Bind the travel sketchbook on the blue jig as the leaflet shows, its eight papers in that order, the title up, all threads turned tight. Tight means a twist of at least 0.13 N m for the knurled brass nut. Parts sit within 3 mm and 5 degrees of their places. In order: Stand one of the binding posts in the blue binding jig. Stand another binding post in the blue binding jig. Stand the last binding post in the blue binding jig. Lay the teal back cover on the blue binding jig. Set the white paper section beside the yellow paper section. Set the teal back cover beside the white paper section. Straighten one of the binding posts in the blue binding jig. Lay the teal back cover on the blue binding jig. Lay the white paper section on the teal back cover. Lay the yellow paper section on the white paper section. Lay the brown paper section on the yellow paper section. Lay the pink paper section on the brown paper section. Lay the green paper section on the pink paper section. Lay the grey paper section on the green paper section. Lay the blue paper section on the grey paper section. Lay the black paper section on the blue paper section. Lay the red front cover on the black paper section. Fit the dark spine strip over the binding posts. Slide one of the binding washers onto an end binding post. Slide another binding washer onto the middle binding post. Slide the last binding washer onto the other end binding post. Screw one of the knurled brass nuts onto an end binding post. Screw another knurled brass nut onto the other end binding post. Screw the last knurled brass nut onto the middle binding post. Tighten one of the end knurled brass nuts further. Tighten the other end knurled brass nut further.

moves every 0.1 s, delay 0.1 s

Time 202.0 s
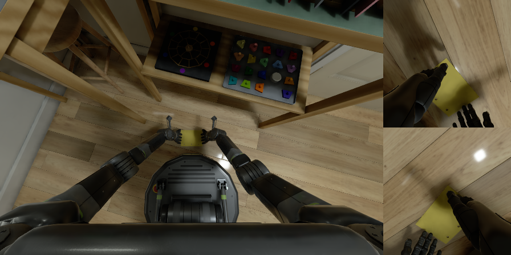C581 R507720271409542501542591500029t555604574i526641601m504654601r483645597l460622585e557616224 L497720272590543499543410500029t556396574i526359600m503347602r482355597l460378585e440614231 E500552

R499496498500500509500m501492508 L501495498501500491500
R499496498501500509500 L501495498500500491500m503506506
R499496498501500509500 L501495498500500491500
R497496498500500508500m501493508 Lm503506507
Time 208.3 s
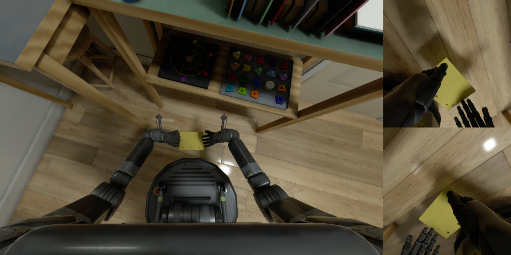C578 R510691276404529501529596500028t555604574i526641601m505653602r483645597l460622585e572617208 L494691276596529500529404500029t556396574i526359600m504347602r482355597l460377585e429616210 E500552

R494470499 L506470499
R495470499 L506470499
R495470499 L505470499
R495470499 L505470499
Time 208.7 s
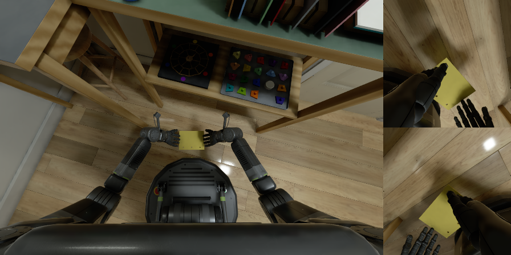C578 R510680276404529500529596500029t555604574i526641601m505654601r483645597l460622585e575616205 L494680276596529500529404500029t556396574i526359600m504347603r482355597l460377585e426616207 E500552

R494470499m500486514 L505471499m500513512
R494470499 L505470499
R494471498m500486513 L505471499500500495500
R495470499500500505500m500487512 L506470499m500513511
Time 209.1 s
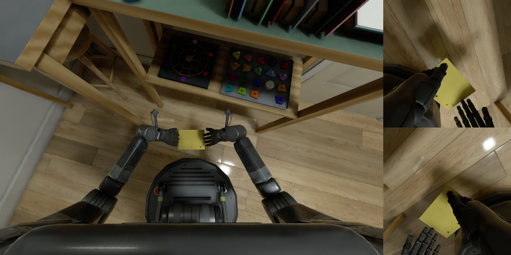C578 R510670276404529500529596500029t555604574i526641601m504654602r483645597l460622585e578615203 L493670276596529500529404500029t556396574i526359600m504347603r482355597l460377585e423615205 E500552

R495470499 L506471499
R495472499m500485513 L505472499
R494473498 L505473500m499514513
R495475498m500485514 L505475499
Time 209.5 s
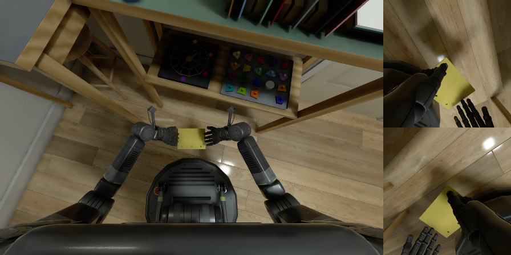C578 R510660276404528500528596500029t555604574i526641601m504654601r483645597l460622585e580615202 L493660276596528500528404500029t556396574i526359600m504347601r482355597l460377585e421614204 E500552

R495479499m500485514 L506479499
R495486499 L506486499m500515514
hold
Rm500485514
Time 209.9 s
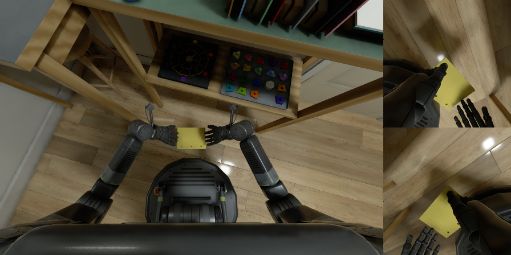C578 R511654276404528500528596500028t555604574i526641600m504653602r483645597l460622585e581614202 L493654276596528500528404500029t556396574i526359600m504346601r482355597l460377585e420613204 E500552

Lm501515515
Lm501516515
R494495499 L505495499m501515515
R494490500e498493499 L505490500e502493500
R494484500501500504500e497486498 L506484501501500496500e504486499
R495477500e495478497 L506478501m500515514e507478498
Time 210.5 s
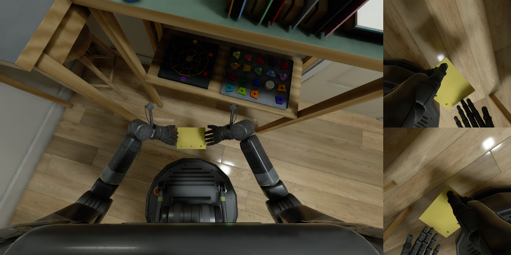C578 R510654276404528500528596500029t555604574i526641600m504653602r483645597l460622585e581614202 L493654276596528500528404500029t556396574i526358600m505346602r482355597l460377585e420613204 E500552

R494475499501500504500e493474496 L506475499501500496500m500514513e508475496
R494470500e492472497 L506470500e508472496
R494468499e493471497 L506468500m499515513e508471497
R495470498e493471497 L506470499e507472497
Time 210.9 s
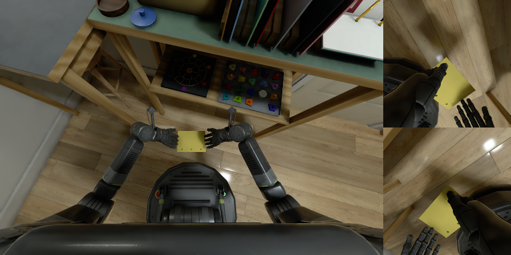C574 R510657284404528501528596502029t555604574i526641600m504653602r483645597l460622585e579618209 L493657284596528500528404498029t556396574i526358600m505346601r482355597l460377585e421617211 E500552

R494472498e493471496 L505472499m499516514e507472497
R494474498e493472497 L505474498e507472496
R494475498m500485515e494473497 L506475498m500515514e507473497
R494476498e494473497 L506476498m500516514e507473497
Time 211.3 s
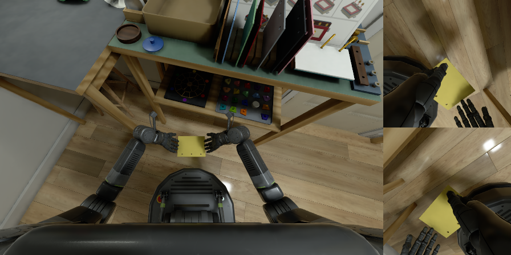C570 R511661293404528501528596502029t555604574i526641600m504654602r483645597l460622585e578621217 L493661293596528500528404498029t556396574i526358600m504347602r482355597l460377585e423620219 E500552

R494476498e494473497 L506476499e507473497
R494476498m500486513e493473497 L506476499m501515514e507473497
R494477498m500486514e493473497 L506477499m501516514e507473497
R494476498e493473497 L506476498e507473497
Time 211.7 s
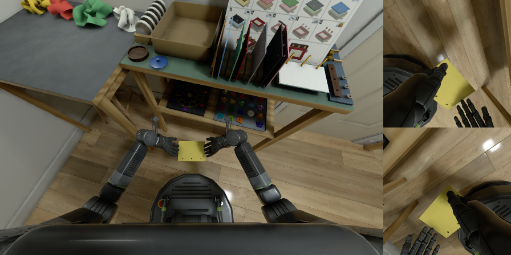C566 R511665300404528501528596502029t555604574i526641600m504654602r483645597l460622585e576623224 L493665300596528500528404498029t556396574i526358599m504347602r482355597l460377585e425623226 E500552

R494474498m500486513e494473497 L506475498m500515514e507473497
R495475498m501485514e494473497 L506475498m500515514e507473497
R494476498e494474497 L506477498e507474497
R494476498m500485514e493474498 L506476499m500515514e507474498
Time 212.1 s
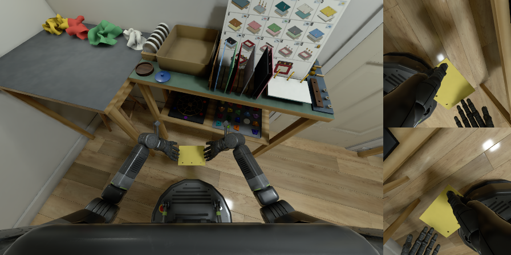C562 R511669307404528501528596502029t555604574i526641600m504654601r483645597l460622585e575625231 L493669307596528500528404498029t556396574i526358599m504347602r482355597l460377585e426624232 E500552

R494476498m500484514e493474498 L505476499e507474498
R494475498e493474498 L505475499e507474498
R494475499m500484514e493474498 L506475498m500515514e507474498
R494475498e493474498 L507475498499500496500i500498497e508475498
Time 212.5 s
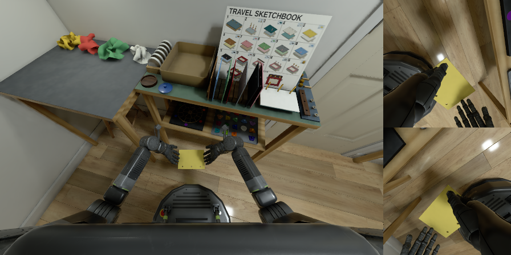C559 R511672313404528501528596502028t555604574i526641600m505653602r483645597l460622585e574626236 L493671313596528500528404498029t556396574i526358599m504347602r482355597l460377585e428626238 E500552

R494476498499500504500m500484514e493474498 L507476498e508475498
R494477498e493475498 L506477499e508475498
R494478498e492475498 L506479498e508476498
R494482498e491476498 L506482499e509476498
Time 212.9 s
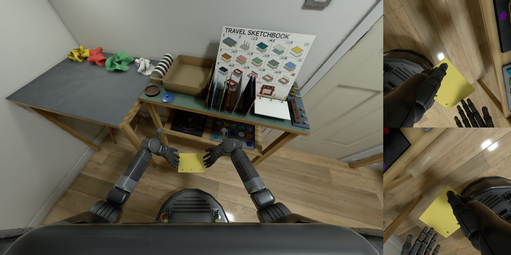C557 R511674318404528501528596501028t555604574i526641600m504653602r483645597l460622585e572627241 L493674318596528500528404499029t556396574i526359600m504346602r482355597l460377585e429626243 E500552

R494488498e492482498 L506488498e509482498
R494494498e493491498 L506493499499500496500e508491499
R494498498499500504500
hold
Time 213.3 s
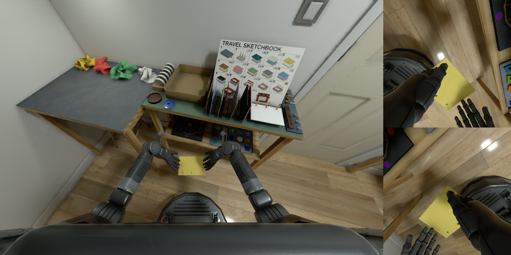C555 R511677321404528500528596501028t555604574i526641600m504652603r483645597l460622585e570628244 L493677321596528500528404499029t556396574i526359600m505346602r482355597l460377585e432627245 E500552

Lm500516515
Rm500485514
hold
R494493499 L506494499
R494483498m500485514e507499499 L506484499e493498499
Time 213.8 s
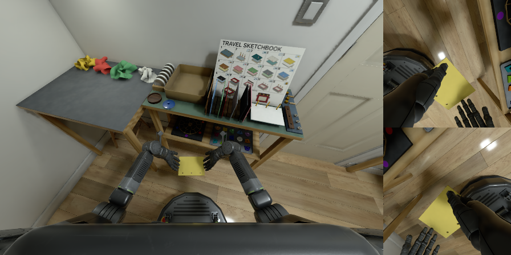C555 R511677320404528500528596500028t555604574i526641600m504653602r483645597l460622585e570628244 L493677320596528499528404500029t556396574i526359600m505347602r482355597l460377585e432627245 E500552

R494472498e514498499 L506473498e486497500
R494466497m500485514e513498499 L506466498e486497500
R494465497e507499498 L506464497e491498499
R494464496500500505500m500486513e504499498 L506463498m500515513
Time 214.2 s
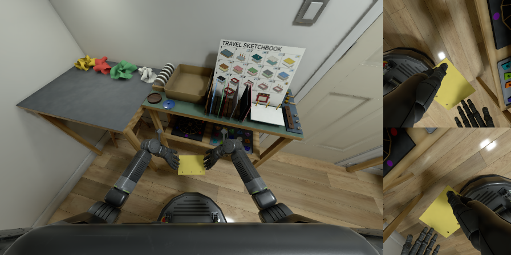C555 R511669320404529500529596500029t555604574i526641600m504653603r483645597l460622585e574627244 L493670320596529500529404500029t556396574i526359600m505347603r482355597l460377585e428626245 E500552

R494464497 L506463498
R494463497 L506463498
R494464498 L506464499
R494463500 L506464500m499515513
